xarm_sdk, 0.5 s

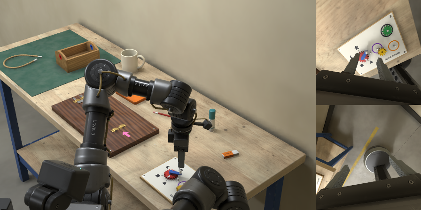R 449 84 1034, 0 0 -100, 0 -100 0, 110. L 312 582 953, 0 0 -100, 0 -100 0, 48. Camera 379 -761 2054, -9 83 -55, 100 9 -2
right.set_servo_cartesian([449.2, 84.0, 1034.4, 179.9, 0.0, 0.0])
right.set_gripper_position(850)
left.set_servo_cartesian([312.2, 582.4, 952.6, 179.8, -0.1, 0.0])
left.set_gripper_position(369)

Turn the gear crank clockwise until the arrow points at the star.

right.set_servo_cartesian([449.1, 83.9, 1034.3, 180.0, 0.0, 0.0])
left.set_servo_cartesian([310.8, 583.1, 945.7, 180.0, 0.0, 0.0])
left.set_gripper_position(284)
